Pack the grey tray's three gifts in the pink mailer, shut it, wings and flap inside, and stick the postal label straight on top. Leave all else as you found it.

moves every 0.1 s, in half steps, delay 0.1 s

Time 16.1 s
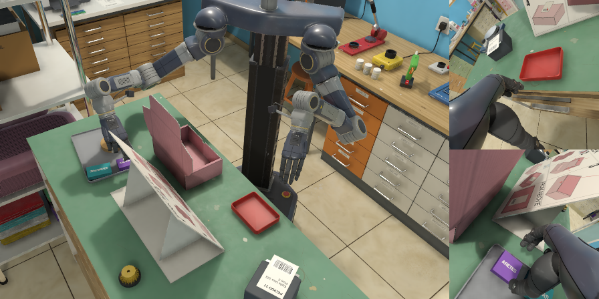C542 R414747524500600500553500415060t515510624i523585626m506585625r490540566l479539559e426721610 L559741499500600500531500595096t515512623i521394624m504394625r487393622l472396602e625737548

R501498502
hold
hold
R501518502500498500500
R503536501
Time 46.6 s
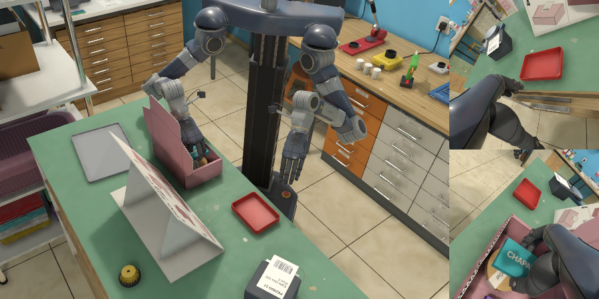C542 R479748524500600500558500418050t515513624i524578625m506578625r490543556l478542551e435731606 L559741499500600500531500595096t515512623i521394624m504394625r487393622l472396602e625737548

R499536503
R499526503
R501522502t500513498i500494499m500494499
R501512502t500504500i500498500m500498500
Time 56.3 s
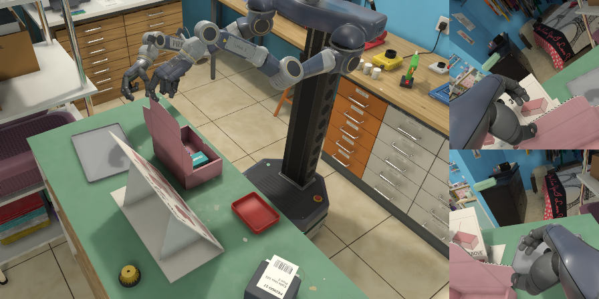C542 R427711560531561427408500461040t515519624i524575625m506574625r490540566l478539560e478720661 L456682519483598488580521556039t515480624i523426626m506426625r490460566l479461560e556674544

hold
hold
L507508501i500501500m500501500
L509516500t500497500i500503500m500503500
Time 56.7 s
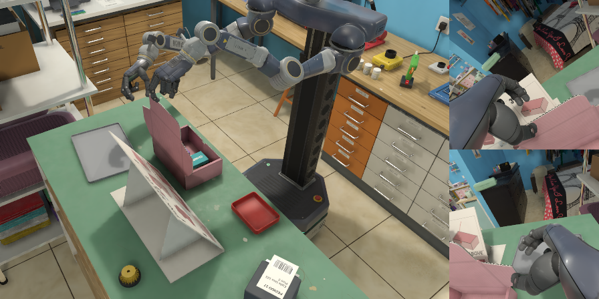C542 R427710560531561427408500461040t515519624i524575625m506574625r490540566l478539560e478720661 L456682518483598488580521556039t515480624i523426626m506426625r490460566l479461560e556675544

L508520498t500495499m500502499
L503520498t500497500i500503500m500503500
L501524497t500498500m500501500
L499524498t500495499i500503499m500503499r500500498l500500498
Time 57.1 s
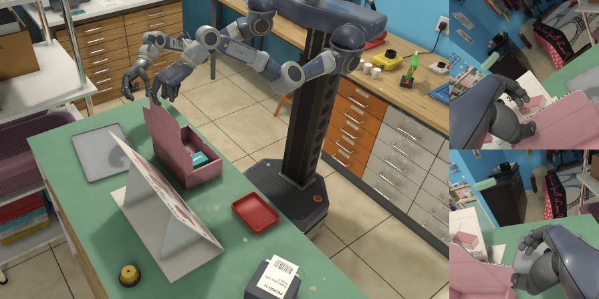C542 R427710560531561427408500461040t515519624i524575625m506574625r490540566l478539560e478720661 L457686518483598488580521556033t515477624i523429626m506428625r490460566l479461560e557678542

L499528498t500496500i500505500m500505500r499500500l501500500e502510496
L498530497r500500501
L500528496t500498501i500504500m500503501l500500501
L501526497t500497500i500503500m500504500
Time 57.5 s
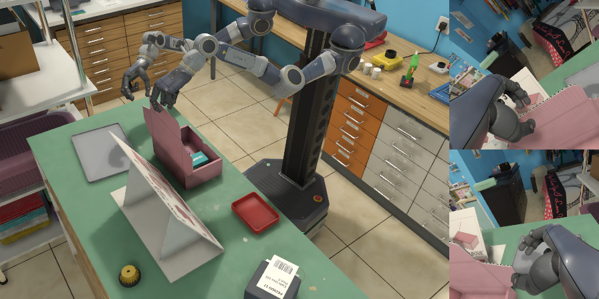C542 R427710560531561427408500461040t515519624i524575625m506574625r490540566l478539560e478720661 L456692517483598488580521556024t515473624i523434625m506433625r490460566l479461559e557681541

L502514499m500501500
Lt500493498i500504499m500504499r500500498l500499498
L503498501t500499500i500501500m500501500r500500499l501500500
Lt500496499i500502499m500503499r500500499l501500499
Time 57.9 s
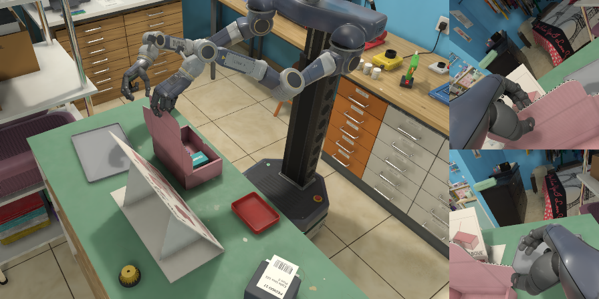C542 R427710560531561427408500461040t515519624i524575625m506574625r490540566l478539560e478720661 L455696517483598488580521556017t515469624i523437625m506436625r490460566l478461559e558683541

L504500500t500499501i500503500m500504500r500500501l500500501
L504500500
Lt500499501i500503501m500503501
Lt500497500i500503500m500504500
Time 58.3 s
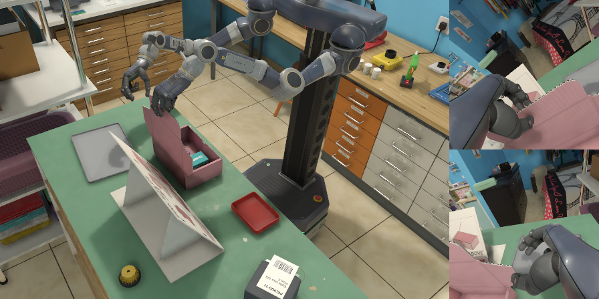C542 R427710560531561427408500461040t515519624i524575625m506574625r490540566l478539560e478720661 L455696517483598488580521556011t515466624i523440625m506440625r490460566l479461559e557683541

Lt500496500i500504500m500504500
Lt500495500i500505500m500505500
Li500504500m500504500
Lt500495500i500505500m500505500
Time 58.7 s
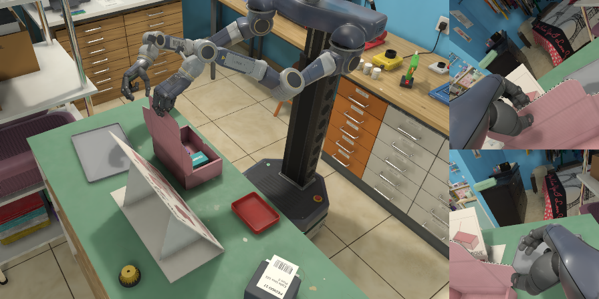C542 R427710560531561427408500461040t515519624i524575625m506574625r490540566l478539560e478720661 L455696517483598488580521556003t515463624i524445625m506445625r490460566l478461560e557683541

Lt500496498i500501499m500501499
Lt501491496i499503498m499503497r500499498l501500498
Lt501486494i498505497m499505496r500500497
Ll501500497
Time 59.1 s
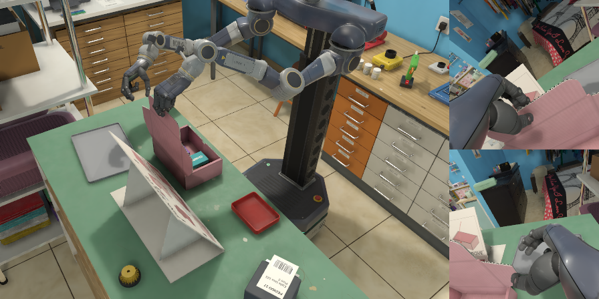C542 R427710560531561427408500461040t515519624i524575625m506574625r490540566l478539560e478720661 L455696517483598488580521556000t515462624i524447625m506446625r490460565l479461559e557683541

Lt501488496i499506498r500500497
Lr500500497l500500498
L504500500r500500497l500500498
Lr500500497l500500498
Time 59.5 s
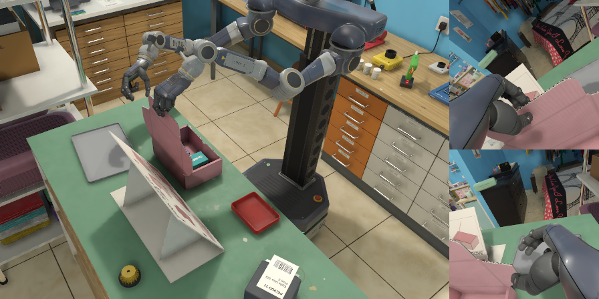C542 R427710560531561427408500461040t515519624i524575625m506574625r490540566l478539560e478720661 L455697517483598488580521556000t515460624i523447625m506447624r490460562l479461556e557683541

hold
L505500502498500504500r500499497l500499498
L512502505493500508500
L519504510488500516500
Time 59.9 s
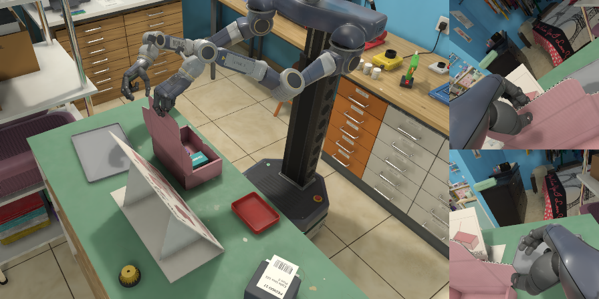C542 R427710560531561427408500461040t515519624i524575625m506574625r490540566l478539560e478720661 L455697517482598487580522556000t515460624i524447625m506447624r491460559l479460554e558684540

L525506516485498522500r499499499l500499498
L529508518483498526500
L529510518481500527500
L528514516481500527500m500506497r500499499
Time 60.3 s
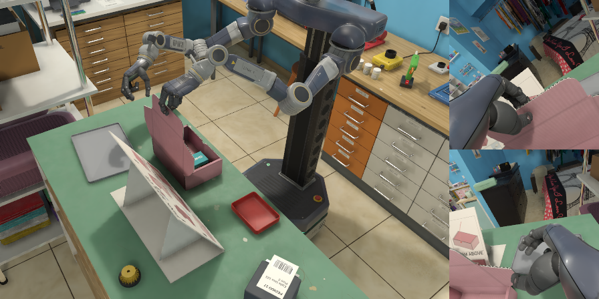C542 R427710560531561427408500461040t515519624i524575625m506574625r490540566l478539560e478720661 L459697520468592477574540553000t515460624i524447625m506446625r490458557l478459551e566695533

L525518516481500527500e544556484
L524520514481500527500e542554490
L521524513481500527500e539556496
L520528511481500527500t501491497i498508497m499508497r500499500e537562504
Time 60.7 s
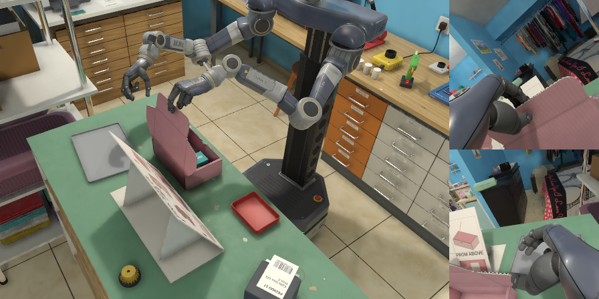C542 R427710560531561427408500461040t515519624i524575625m506574625r490540566l478539560e478720661 L463698523449578464564562546000t515459623i524446625m506445625r490458556l478459551e575707530

L518530511481500527500
L514534508480500525500
L512538505480500525500
L509542504481500527500t501493498i497511496
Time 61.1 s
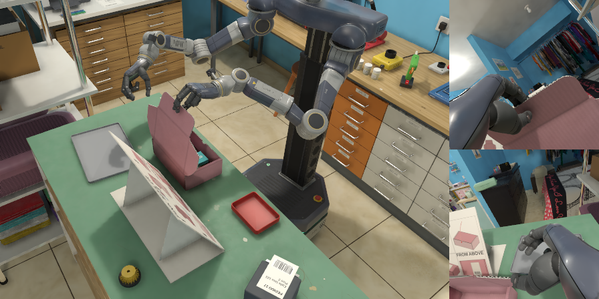C542 R428710560531561427408500461040t515519624i524575625m506574625r490540566l478539560e477720661 L467700525434559453548581534000t515458623i524444626m506445626r490457556l478459551e583719531

L508544502481498527500t501491497i498508497m500508496
L504546500480498525500e523548528
L503544498480500525500e520534523
L504542500481500527500e513524518
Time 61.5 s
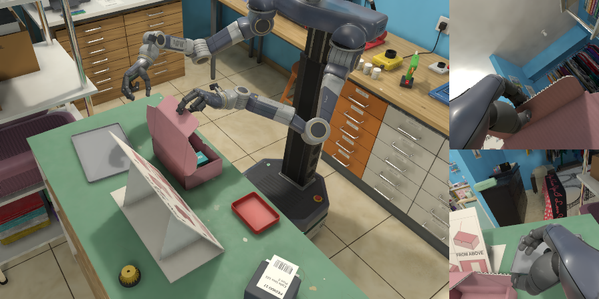C542 R428710560531561427408500461040t515519624i524575625m506574625r490540566l478539560e477720661 L469705527424536446529593521000t516456623i524444626m507443626r490457556l478459551e589732537

L504538500483500526500
L503532501484500521500
L503524501488500516500
L500516500493500508500
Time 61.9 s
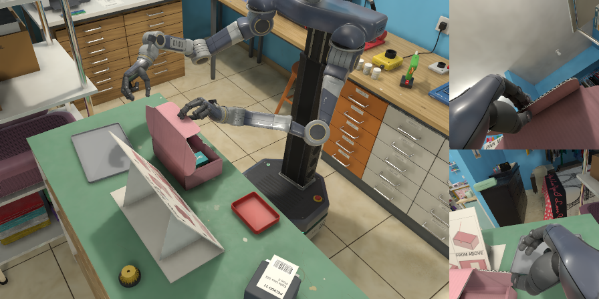C542 R427710560531561427408500461040t515519624i524575625m506574625r490540566l478539560e477720661 L470710527419514442511599508000t516458623i524444626m507444626r490457556l478459551e590735540

L500510500
L500506500500500500500
hold
hold
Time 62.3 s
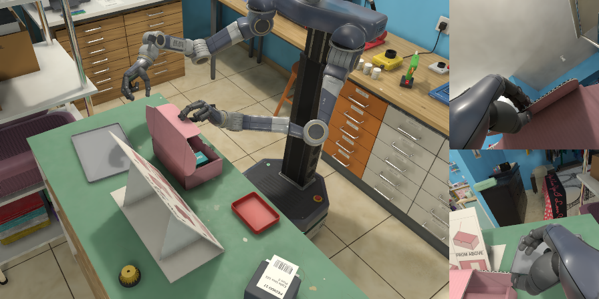C542 R427710560531562427408500461040t515519624i524575625m506574625r490540566l478539560e477720661 L470712527419508442506600505000t516458623i524444626m507444626r490457556l478459551e590735540

L499498498507500492500t500495498i499504499m499504499
L498492497510500485500t500499500i500500501m500501500
L498486497511500482500t500501500i500498500m500499500
L499484498512500481500i500500499
